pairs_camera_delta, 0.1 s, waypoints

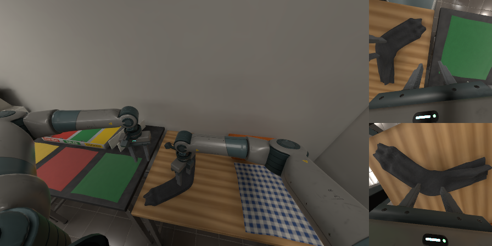R -3 283 645, 0 81 59, 60 -47 65, 67. L -220 186 641, 0 81 59, -99 8 -10, 50. Base. Camera 1474, 0 -81 -59

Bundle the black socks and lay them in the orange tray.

R: position x=-1 y=+6 z=+4 | L: position x=+0 y=+0 z=+0 rotation rx=-0.3 ry=+0.7 rz=+0.6 | base forward=+1 left=+0 turn_left=+0.0
